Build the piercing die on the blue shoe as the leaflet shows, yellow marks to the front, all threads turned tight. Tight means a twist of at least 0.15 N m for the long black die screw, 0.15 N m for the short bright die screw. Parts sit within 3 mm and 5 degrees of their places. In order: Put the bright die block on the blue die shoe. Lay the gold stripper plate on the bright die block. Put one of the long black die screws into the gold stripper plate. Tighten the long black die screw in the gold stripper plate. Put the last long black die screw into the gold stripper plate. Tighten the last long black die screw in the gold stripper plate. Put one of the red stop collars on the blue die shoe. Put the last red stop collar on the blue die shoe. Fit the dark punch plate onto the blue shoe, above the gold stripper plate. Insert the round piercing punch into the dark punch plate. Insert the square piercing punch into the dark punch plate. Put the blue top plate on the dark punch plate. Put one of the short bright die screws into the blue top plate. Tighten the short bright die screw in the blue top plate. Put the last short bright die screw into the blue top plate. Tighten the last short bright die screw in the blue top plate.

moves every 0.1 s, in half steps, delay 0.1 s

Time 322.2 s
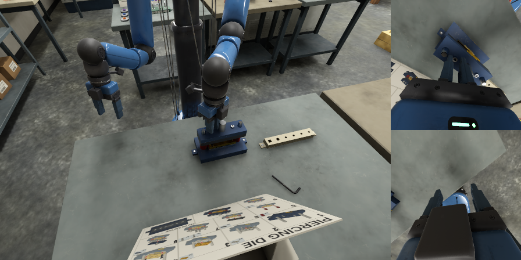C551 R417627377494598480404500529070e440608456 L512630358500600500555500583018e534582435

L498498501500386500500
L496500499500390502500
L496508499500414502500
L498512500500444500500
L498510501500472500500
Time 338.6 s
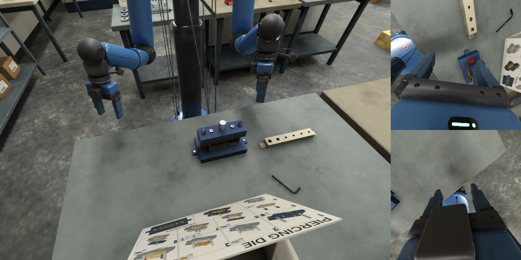C551 R417627377494598480404500529070e440608456 L560621391502597474473475407094e553607474

hold
hold
hold
hold
hold
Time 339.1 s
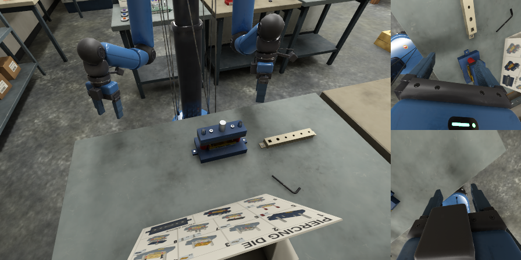C551 R417627377494598480404500529070e440608456 L560621391502597474473475407094e553607474

hold
hold
hold
hold
hold
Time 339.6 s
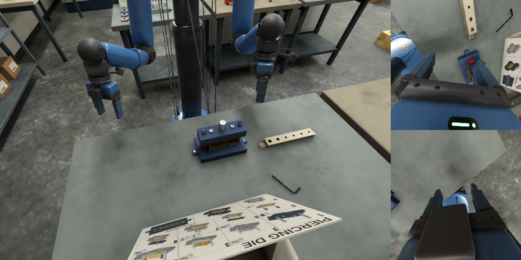C551 R417627377494598480404500529070e440608456 L560621391502597474473475407094e553607474

done
